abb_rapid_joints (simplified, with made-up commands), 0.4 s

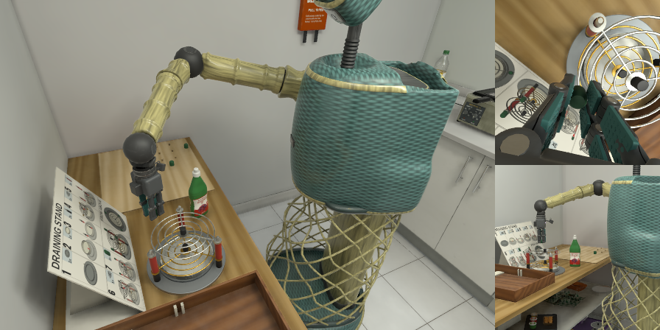R joints 102 6 73 91 -77 -75 34, 680 212 197, -1 -1 -100, -74 67 1, 19. Torso joints 654. Base. Camera 443 948 845, -7 -84 -55, -100 7 2
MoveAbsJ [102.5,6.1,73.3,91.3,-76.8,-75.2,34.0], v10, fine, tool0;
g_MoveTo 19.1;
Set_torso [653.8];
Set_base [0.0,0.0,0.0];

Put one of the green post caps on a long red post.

MoveAbsJ [101.9,-3.5,75.5,80.8,-75.0,-77.4,33.4], v300, fine, tool0;
g_MoveTo 0.0;
